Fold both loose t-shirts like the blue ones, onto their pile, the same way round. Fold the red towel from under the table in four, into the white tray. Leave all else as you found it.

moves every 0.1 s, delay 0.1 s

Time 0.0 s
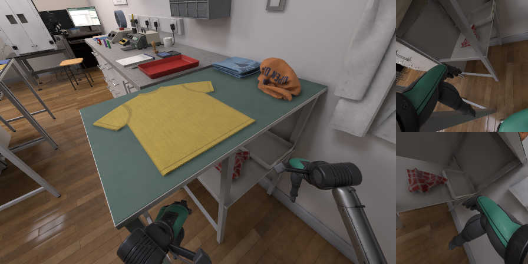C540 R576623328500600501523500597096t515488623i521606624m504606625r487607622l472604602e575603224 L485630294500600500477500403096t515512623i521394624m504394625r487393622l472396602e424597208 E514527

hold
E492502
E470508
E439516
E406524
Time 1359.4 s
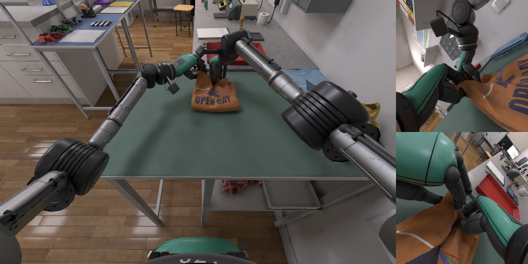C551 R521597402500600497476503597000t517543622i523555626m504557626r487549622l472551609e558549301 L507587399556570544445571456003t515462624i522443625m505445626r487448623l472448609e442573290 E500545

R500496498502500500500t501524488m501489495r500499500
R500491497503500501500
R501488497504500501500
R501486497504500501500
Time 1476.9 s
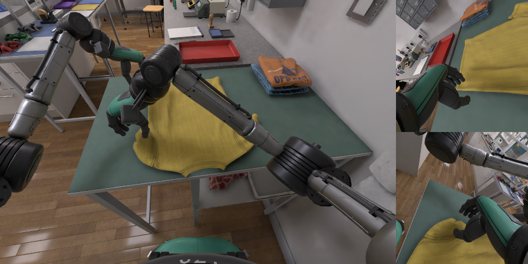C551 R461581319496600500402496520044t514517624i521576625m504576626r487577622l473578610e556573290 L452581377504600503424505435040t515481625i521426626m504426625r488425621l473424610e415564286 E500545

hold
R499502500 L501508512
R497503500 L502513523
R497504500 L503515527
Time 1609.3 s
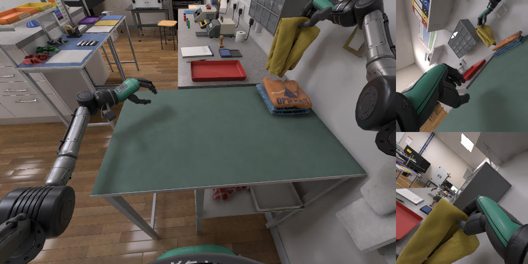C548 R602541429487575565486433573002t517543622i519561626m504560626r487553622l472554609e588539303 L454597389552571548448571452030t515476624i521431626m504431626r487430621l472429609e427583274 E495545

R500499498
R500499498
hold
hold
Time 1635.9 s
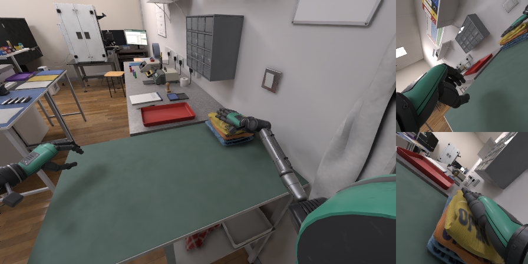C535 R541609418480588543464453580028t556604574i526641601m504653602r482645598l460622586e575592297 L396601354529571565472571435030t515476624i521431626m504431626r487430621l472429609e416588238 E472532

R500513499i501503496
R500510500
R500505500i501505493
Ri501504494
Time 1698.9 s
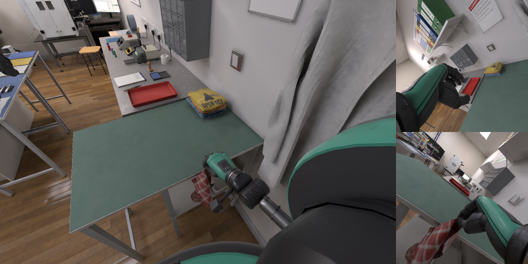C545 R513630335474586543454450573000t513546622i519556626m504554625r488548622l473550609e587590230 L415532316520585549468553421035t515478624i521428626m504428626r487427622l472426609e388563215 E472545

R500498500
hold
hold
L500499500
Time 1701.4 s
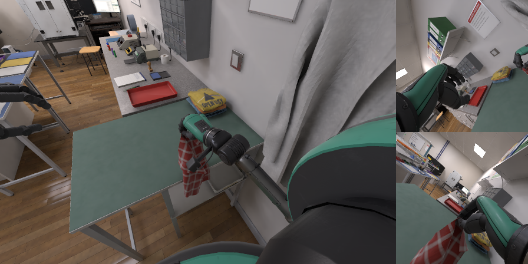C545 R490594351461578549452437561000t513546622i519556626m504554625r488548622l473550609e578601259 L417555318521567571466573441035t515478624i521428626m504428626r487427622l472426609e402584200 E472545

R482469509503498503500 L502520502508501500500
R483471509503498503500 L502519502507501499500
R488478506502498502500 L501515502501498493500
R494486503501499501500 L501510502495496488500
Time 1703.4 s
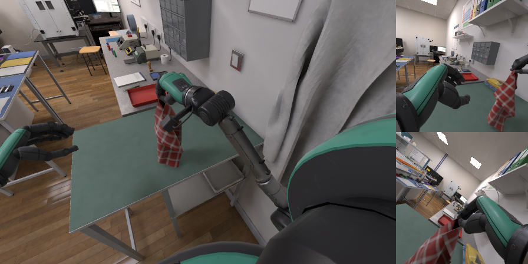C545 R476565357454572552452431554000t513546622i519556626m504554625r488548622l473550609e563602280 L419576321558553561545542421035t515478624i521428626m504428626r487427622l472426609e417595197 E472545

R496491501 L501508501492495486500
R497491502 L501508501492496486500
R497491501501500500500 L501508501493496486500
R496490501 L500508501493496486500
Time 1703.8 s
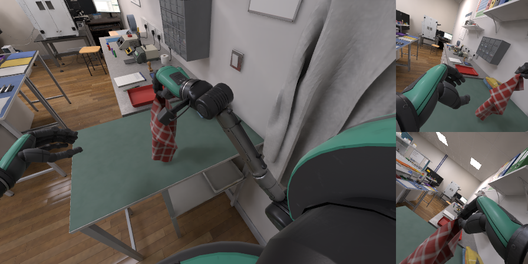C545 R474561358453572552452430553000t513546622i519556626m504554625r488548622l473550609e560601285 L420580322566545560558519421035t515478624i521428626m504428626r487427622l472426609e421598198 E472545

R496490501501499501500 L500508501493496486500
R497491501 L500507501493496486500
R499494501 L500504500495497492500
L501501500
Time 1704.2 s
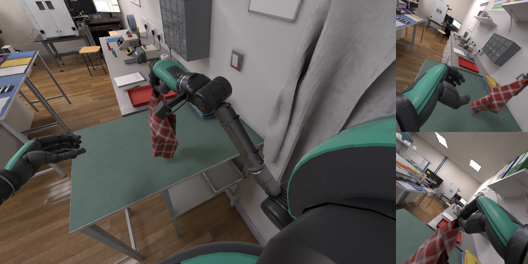C545 R473558358452571552452429553000t513546622i519556626m504554625r488548622l473550609e558600287 L420583322571538560565500424035t515478624i521428626m504428626r487427622l472426609e424599199 E472545

L501500500500500500500
L500500500
hold
hold
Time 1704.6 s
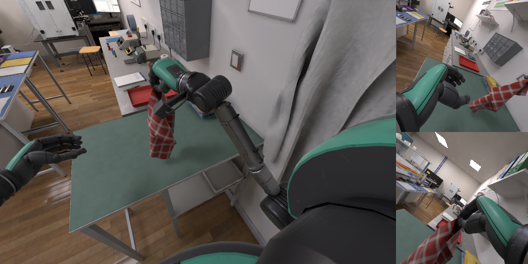C545 R473557358452571552452429553000t513546622i519556626m504554625r488548622l473550609e558600287 L420583322571538560565500424035t515478624i521428626m504428626r487427622l472426609e424599199 E472545

hold
E501500
E515500
E540500
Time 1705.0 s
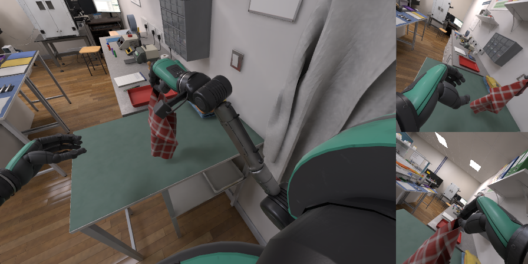C545 R473557358452571552453429553000t513546622i519556626m504554625r488548622l473550609e558600287 L420583323571538560564500423035t515478624i521428626m504428626r487427622l472426609e424599200 E472545

E565500
E575500
E562500
hold
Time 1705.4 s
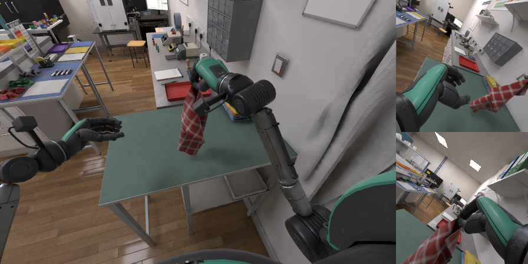C545 R511557362469571564470429564000t513546622i519556626m504554625r488548622l473550609e572600269 L450583343585538537540500408035t515478624i521428626m504428626r487427622l472426609e418599224 E489545

hold
hold
hold
hold
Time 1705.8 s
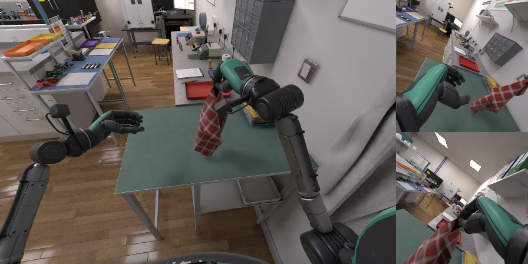C545 R518557361473571565473429566000t513546622i519556626m504554625r488548622l473550609e574600265 L456583345587538532535500406035t515478624i521428626m504428626r487427622l472426609e418599229 E492545

hold
hold
hold
hold
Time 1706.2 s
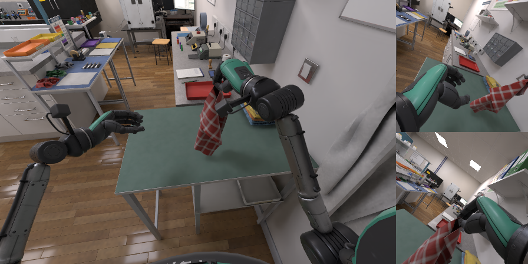C545 R518557361473571565473429566000t513546622i519556626m504554625r488548622l473550609e574600265 L457583345587538532534500406035t515478624i521428626m504428626r487427622l472426609e418599229 E492545

hold
hold
hold
R499499500500496500500 L504501503500503499500t500502500i500498500m500497500r500498500l500497500
R498499501500491500500 L507503506501506497500
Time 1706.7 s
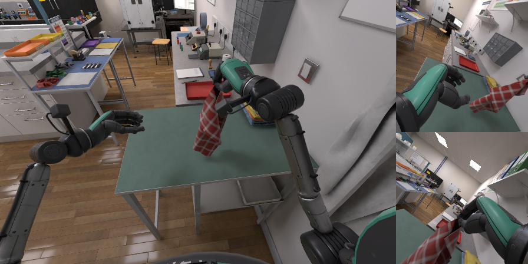C545 R518557361472571565473429565000t513546622i519556626m504554625r488548622l473550609e575600266 L457583346587538531534500406036t515478624i521428626m504428626r487427622l472426610e418599230 E492545

R498500502500489500500 L508504507501507497500t500502500
R498500502500489500500 L509504507501506497500
R499499502500490500500 L509504506500506497500
R498499501500490500500 L508504506500507497500
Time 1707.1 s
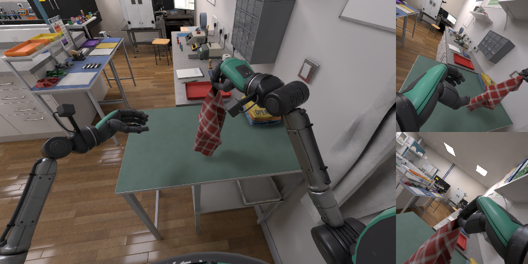C545 R517557361464571561464430561000t513546622i519556626m504554625r488548622l473550609e581597267 L460584348591534524526500403040t515480624i521426626m504425626r487425622l472423610e418599233 E492545

R497500501500489500500 L508504506501507497500
R498499501500489500500 L508504507501506497500
R499499502500489500500e510492506 L508504507500506497500
R498499502500490501500 L509505506500506497500
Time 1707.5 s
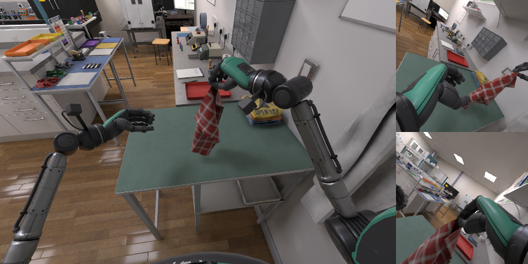C545 R516557362455571554454430554000t513546622i519556626m504554625r488548622l473550609e588593270 L464586351594529515516500401040t515481624i521426626m504425626r487425622l472423610e419598238 E492545

R498500501500490501500 L508504507501506497500
R498500501500489500500 L508504506501507497500
R498499502500489500500 L509503505500506497500
R498499502500489500500 L509503505500505497500
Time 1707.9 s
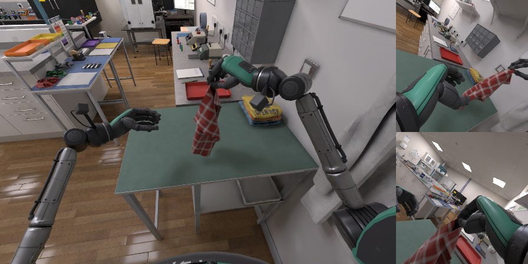C545 R514557362447571547446429546000t513546622i519556626m504554625r488548622l473550609e591590273 L468588353597525505506500400040t515481624i521426626m504425626r487425622l472423610e421598244 E492545

R498499501500489500500 L509503505500505498500
R498499501500489500500 L509502504500505498500
R497500501500490500500 L509502504500505498500
R497499501500490500500 L509502504500504498500
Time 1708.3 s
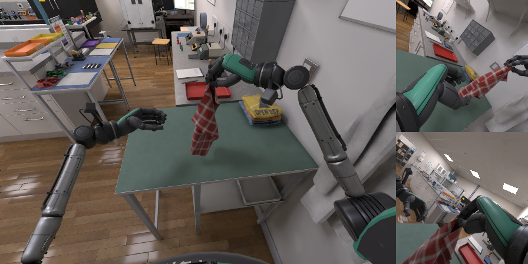C545 R513557362440571537439429537000t513546622i519556626m504554625r488548622l473550609e592587277 L472589355598521498498500400040t515481624i521426626m504425626r487425622l472423610e424598249 E492545

R497499501499489500500 L509503504500504498500
R498499502499489500500 L508503504500505498500
R498500502500489500500 L509503505500505498500
R498500501500489500500 L509502505500505498500
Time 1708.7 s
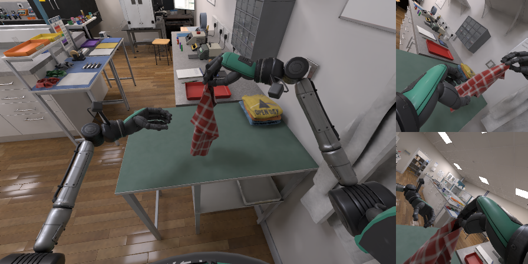C545 R512557363435571527434430527000t513546622i519556626m504554625r488548622l473550609e590585282 L476590356598518491490500400040t515481624i521426626m504425626r487425622l472423610e426597254 E492545

R497499501500490500500 L509502504500505498500
R497499501500491500500 L508502504500504498500
R499499501500494500500 L505501502500502498500
hold
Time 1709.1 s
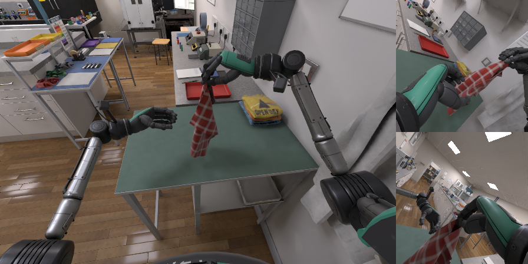C545 R511557363431571516431430516000t513546622i519556626m504554626r488548622l473550609e586582288 L480591358598514483483500401040t515481624i521426626m504425626r487425622l472423610e430595259 E492545

hold
R500500499
L500500500
hold
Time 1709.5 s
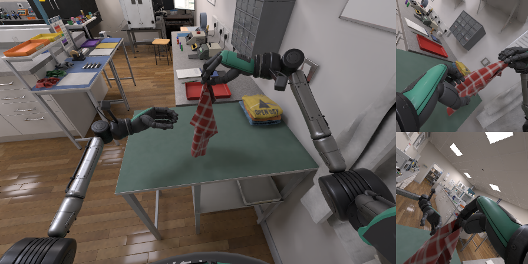C545 R511556363431571515431429515000t513546622i519556626m504554626r488548622l473550609e586582288 L480591358598514483483501401040t515481624i521426626m504425626r487425622l472423610e430595259 E492545

hold
hold
hold
hold
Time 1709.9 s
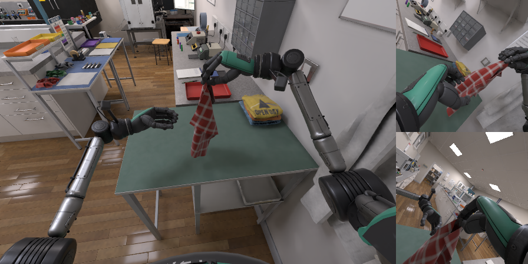C545 R511556363431571515431429515000t513546622i519556626m504554626r488548622l473550609e586582288 L480592358598514483483501401040t515481624i521426626m504425626r487425622l472423610e430595259 E492545

hold
hold
hold
hold
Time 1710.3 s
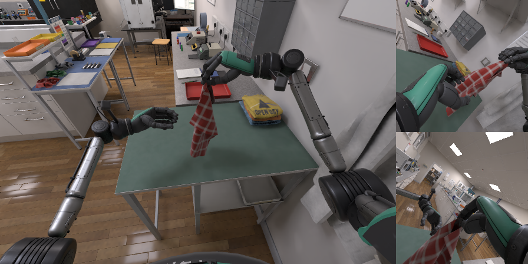C545 R511556363431571515431429515000t513546622i519556626m504554626r488548622l473550609e586582288 L480591358598514483483501401040t515481624i521426626m504425626r487425622l472423610e430595259 E492545

hold
hold
hold
hold
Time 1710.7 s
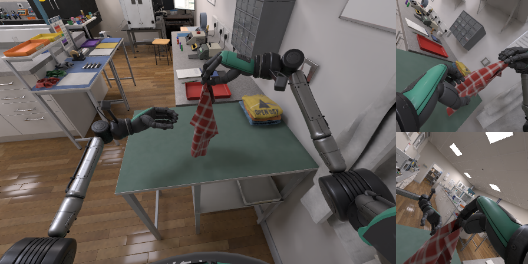C545 R511556363431571515431429515000t513546622i519556626m504554626r488548622l473550609e586582288 L480591358598514483483501401040t515481624i521426626m504425626r487425622l472423610e430595259 E492545

hold
hold
L511500500499503498500t500498500i500502500m500501500r500504500l500504500e499498504
L522501501499504497500t501493499i500505499m500503499e500496508
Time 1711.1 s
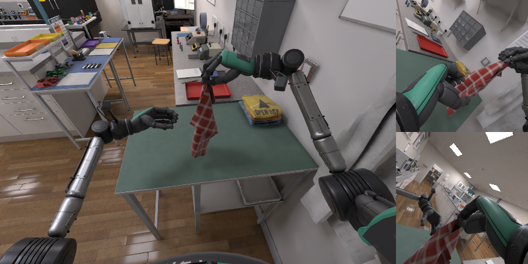C545 R511556363431571515431429515000t513546622i519556626m504554626r488548622l473550609e586582288 L480591358598513483482500402040t515480624i521426626m504425626r487425622l472423610e430595259 E492545

L526502502499504496500t500498500i500503500r500502500l500501500e503496509
L525501501499504496500t500497500i500503500r500502500l500502500e504495509
L520501499499503497500t500492498i500505499m500503499e501497506
L515500498500501499500t500501500i500501500m500500501e499499501
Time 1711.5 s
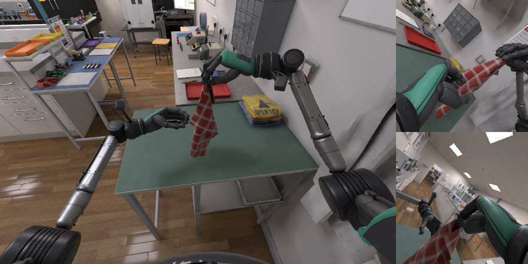C545 R511556363431571515431429515000t513546622i519556626m504554626r488548622l473550609e586582288 L492592359597507476476500403030t515475624i521431625m504429625r487430622l472427610e430593263 E492545

L512500497t500496499i500503499m500501500e498501499
L512498496t500503501i500498500e498501498
L512499496t500499500i500501500e501501498
L511500497t500495500i500502500m500501500
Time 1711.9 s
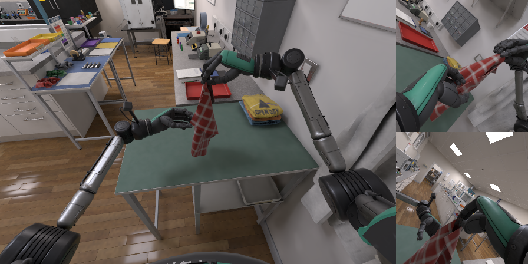C545 R511556363431571515431429515000t513546622i519556626m504554626r488548622l473550609e586582288 L497592357597507476476500403028t515474624i521432625m504429625r487430622l472428610e430593263 E492545

L507500498t501492499i500505500m500502500r500505500l500505500
Lt500503501i500498501m500501501r501500500l500501500
L500500500r500499500l500499500
Li500496500
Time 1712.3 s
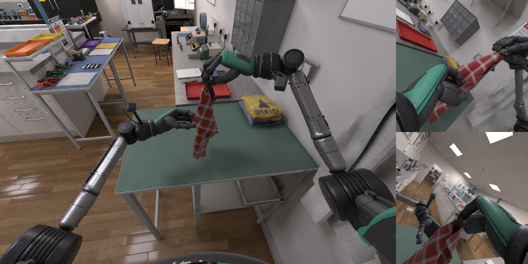C545 R511556363431571515431429515000t513546622i519556626m504554626r488548622l473550609e586582288 L499592357597507476476500403024t516471624i521433625m504431625r488432622l472430610e431594262 E492545

hold
hold
hold
hold
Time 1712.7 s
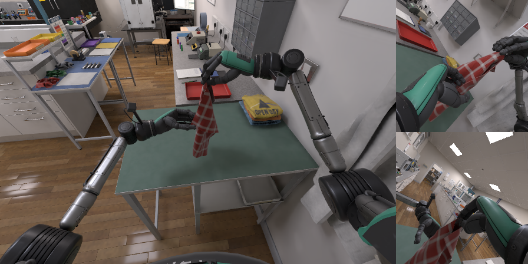C545 R511556363431571515431429515000t513546622i519556626m504554626r488548622l473550609e586582288 L499592357597507476476500403030t515475625i521431625m504430626r487430622l472428610e431594262 E492545

hold
hold
hold
hold
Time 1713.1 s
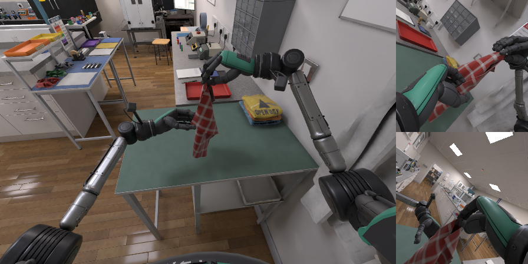C545 R511556363431571515431429515000t513546622i519556626m504554626r488548622l473550609e586582288 L499592357597507476476500403030t515475625i521431625m504430626r487430622l472428610e431594262 E492545

hold
hold
hold
hold
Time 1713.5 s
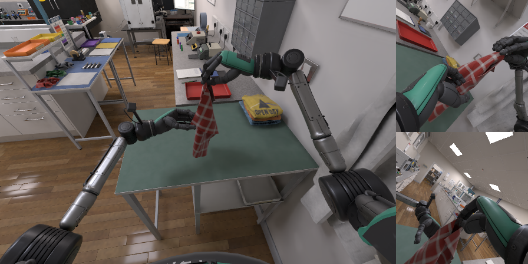C545 R511556363431571515431429515000t513546622i519556626m504554626r488548622l473550609e586582288 L499592357597507476476500403030t515475625i521431625m504430626r487430622l472428610e431594262 E492545

hold
hold
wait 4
Lt500498500i500501500m500503500r500502500l500502500
Lt500496499m500502499r500506500l500506500
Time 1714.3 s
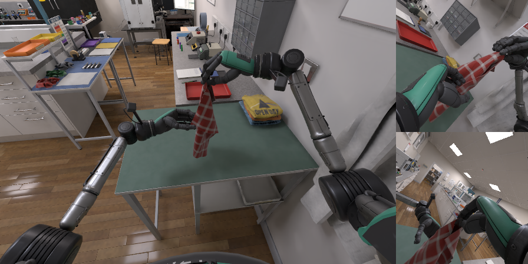C545 R511556363431571515431429515000t513546622i519556626m504554626r488548622l473550609e586582288 L499592357597507476476500403029t515475625i521431625m504431626r487431622l472428610e431594262 E492545

Lt500491498i500503499m500502499
Lt500497500i500503500m500503500r500503500l500503500
L500499499t500497500i500501500m500501500r500502500l500502500
Lt501490497i500505499m500504499r500502500l500502500
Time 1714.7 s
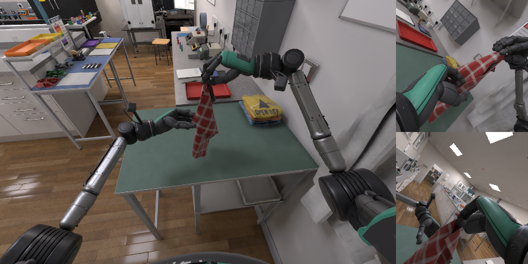C545 R511556363431571515431429515000t513546622i519556626m504554626r488548622l473550609e586582288 L499592357597507476476500403020t515470624i521434625m504434625r487436622l472434610e431594262 E492545

Lt500501500i500502500m500501500r500499500l500499500
Lt500498500m500501500r500502500l500502500
Lt499506502i500498501r500501500l500501500
Lt500503501r500502500l500503500
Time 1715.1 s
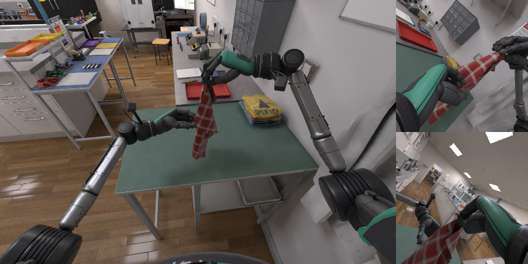C545 R511556363431571515431429515000t513546622i519556626m504554626r488548622l473550609e586582288 L499592357597507476476500403016t515467623i521436625m504436625r487437622l472435610e431594262 E492545

Lt500494498i500504499m500502499r500503500l500503500
Lt500500501i500503500m500502500r500499500l501500500
Lt500496499m500501500r500501500l500501500
Lt501491498i500504499m500502500r500502500l500501500
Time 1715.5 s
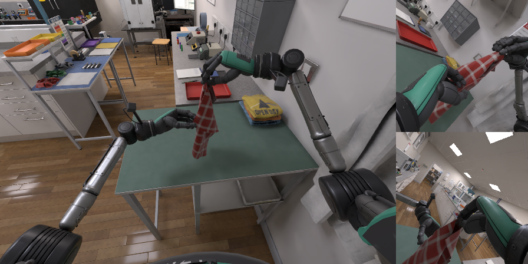C545 R511556363431571515431429515000t513546622i519556626m504554626r488548622l473550609e586582288 L499592357597507476476500403013t515466624i521438625m504437625r487439622l473437610e431594262 E492545

Lt500502500i500501500m500501500r500499500l500499500
Lt500504502r500501500l500500499
Lt499504502i500498501m500499501r500502500l500502500
Lt501492498i500503499m500501500l500503500
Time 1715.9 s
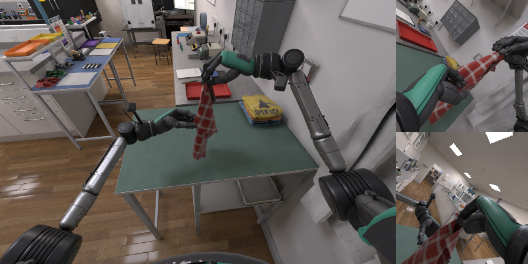C545 R511556363431571515431429515000t513546622i519556626m504554626r488548622l473550609e586582288 L499592357597507476476500403013t515466624i521439625m504438625r487439622l472438609e431594262 E492545

Lt502483494i500508498m500504499r500503500l500503500
Lt500501500i500500501m500501500
Li500499501m500501500
L499499499t500500501i500501499r500502500l500502500
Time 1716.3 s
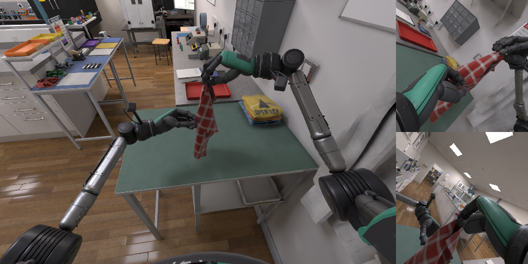C545 R511556363431571515431429515000t513546622i519556626m504554626r488548622l473550609e586582288 L499592357597507476476500403003t516459622i521441625m504440625r487443622l472441609e431594262 E492545

Lt501487495i500507497m500503499
Lt500502501i500499501m500500501r500499500l500499500
Lt499504501i500496501r500501500l501500500
Lt500497500i500501500m500501500l500501500
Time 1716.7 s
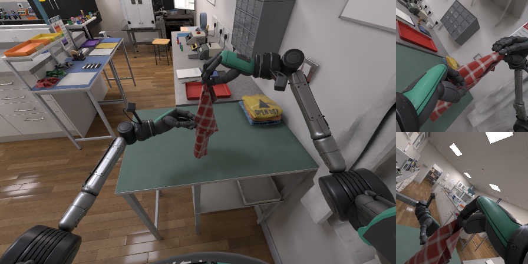C545 R511556363431571515431429515000t513546622i519556626m504554626r488548622l473550609e586582288 L499592357597507476476500403002t515459623i521442625m504441625r487444622l472441609e431594262 E492545

Lt501486495i499507497m500504498
Lt500503501i500499501m500501500r500498500l500499500
Lt500504502i500498501r500500499l500501500
Lt501499500i500501500m499500500r500501500
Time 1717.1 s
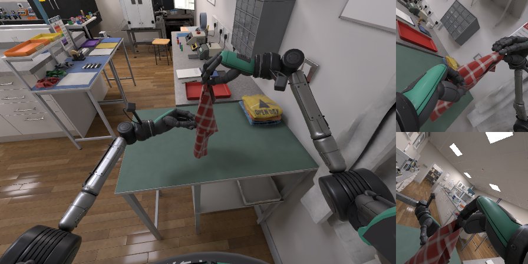C545 R511556363431571515431429515000t513546622i519556626m504554626r488548622l473550609e586582288 L499592357597507476476500403001t515458623i521442625m504443625r487444622l472442609e431594262 E492545

Lt501492497i500505498m500502499r500503500l500502500
Lt500501501i500501500m500501500r500501500
Lt499500502i500503501m500504501r500505500l500505500
Lr500505500
